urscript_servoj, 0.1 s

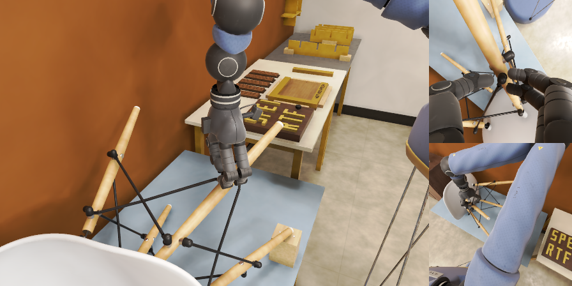R joints 114 29 -114 122 -70 11 72, 628 -84 434, 0 0 -100, -32 95 0, 22, tips 0 -23 159, 15 21 160, -15 21 160. Torso joints 754. Base. Camera 686 528 889, -5 -86 -51, -100 6 0
servoj([1.9879, 0.5098, -1.9823, 2.1285, -1.2179, 0.1995, 1.2556])
rq_move(219)
set_thumb([0.000, -0.023, 0.159])
set_index([0.015, 0.021, 0.160])
set_middle([-0.015, 0.021, 0.160])
set_torso([0.754])
set_base([0.000, 0.000, 0.0000])

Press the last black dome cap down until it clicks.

servoj([2.0023, 0.5092, -1.9658, 2.1260, -1.2298, 0.2327, 1.2658])
set_thumb([0.000, -0.024, 0.159])
set_middle([-0.015, 0.022, 0.160])
set_base([0.000, 0.000, 0.0002])
